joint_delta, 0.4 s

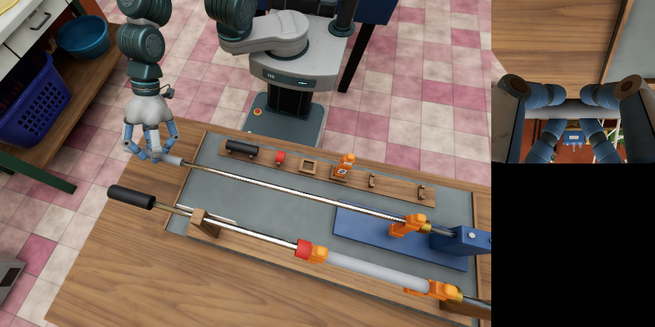R joints 62 -46 7 124 -11 15 -57, 587 -209 124, 58 3 -82, 55 73 41, 28, tips 0 -24 155, 23 0 156, 0 23 156, -23 0 156. Torso joints 531. Base. Camera 767 156 681, -37 -20 -91, -34 94 -7

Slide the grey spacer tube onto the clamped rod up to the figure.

R417390436578614475630485t500524487i461498471m500460470r540498470 B500500500
